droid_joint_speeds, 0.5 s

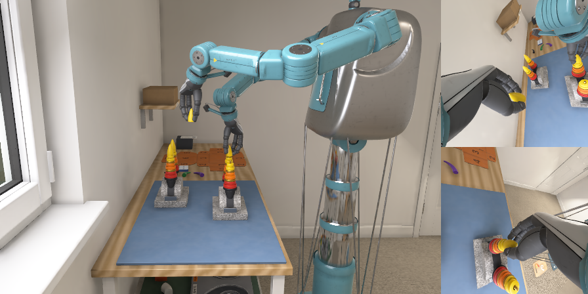R joints 69 -1 -100 53 84 -90 -165, 441 -46 241, 21 18 -96, -71 -65 -28, 19, tips 15 29 125, 24 64 126, 6 63 125. L joints 66 28 -59 67 78 -65 -25, 581 144 404, -1 1 -100, -58 81 1, 17, tips 15 -27 124, 24 -60 125, 7 -59 126. Torso joints 554. Base. Camera 514 1286 573, -3 -97 -23, -100 2 1

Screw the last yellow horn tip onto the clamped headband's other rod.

[-0.08, 0.03, 0.21, -0.14, 0.15, 0.07, 0.80, 0.97, 0.002, 0.025, -0.006, -0.001, -0.010, -0.003, 0.000, -0.005, -0.003, 0.00, 0.00, 0.00, 0.00, 0.00, 0.00, 0.00, 0.98, 0.000, 0.000, 0.000, 0.000, 0.000, 0.000, 0.000, 0.000, 0.000, 0.001, 0.000, 0.000, 0.000]
